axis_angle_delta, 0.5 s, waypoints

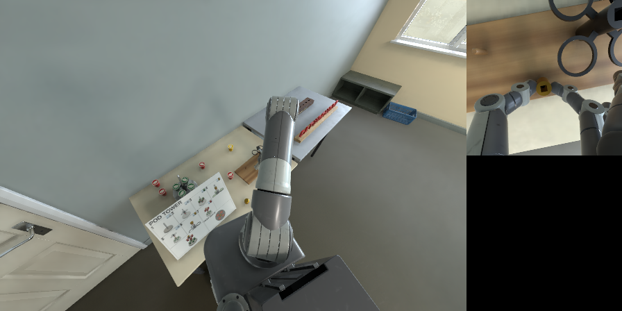R 521 -339 861, 21 -3 -98, 11 -99 5, 20, tips 0 -24 175, 30 114 165, 0 19 177, -30 114 166. Base. Camera 9 125 1818, 57 -26 -78, -41 -91 0

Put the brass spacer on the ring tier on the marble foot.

position: 0.4 0.9 5.0; gripper: 0.5; thumb: 0.0 1.2 -0.4; index: 0.0 -1.5 1.0; middle: 0.0 -1.7 -0.7; ring: 0.0 -1.4 0.8
base: 0.0 0.0 0.0
